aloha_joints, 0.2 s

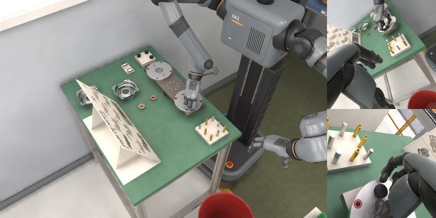R joints 111 38 -130 134 -158 49 -54, 365 -59 62, 0 0 -100, 88 47 0, 19, tips 17 22 108, 26 70 109, 6 44 75, -13 40 66. L joints 7 78 7 106 117 -93 -67, 449 380 242, 0 0 -100, 0 100 0, 96, tips 17 13 122, 29 -106 123, 6 -107 125, -18 -107 121. Torso joints 737. Base. Camera 1039 502 1124, -41 -47 -78, -74 68 -3
[0.121, 1.359, 0.124, 1.846, 2.046, -1.628, -1.168, 1.00, 0.017, 0.013, 0.122, 0.029, -0.106, 0.123, 0.006, -0.107, 0.125, -0.018, -0.107, 0.121, 1.944, 0.656, -2.262, 2.335, -2.762, 0.862, -0.940, 0.19, 0.017, 0.022, 0.108, 0.026, 0.070, 0.109, 0.006, 0.044, 0.075, -0.013, 0.040, 0.066, 0.737, 0.000, 0.000, 0.000]

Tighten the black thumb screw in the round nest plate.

[0.121, 1.360, 0.124, 1.848, 2.045, -1.628, -1.167, 1.00, 0.017, 0.013, 0.122, 0.029, -0.106, 0.123, 0.006, -0.107, 0.125, -0.018, -0.107, 0.121, 1.940, 0.656, -2.260, 2.332, -2.761, 0.866, -0.936, 0.19, 0.017, 0.024, 0.108, 0.026, 0.069, 0.109, 0.006, 0.044, 0.074, -0.013, 0.040, 0.066, 0.737, 0.000, 0.000, 0.000]
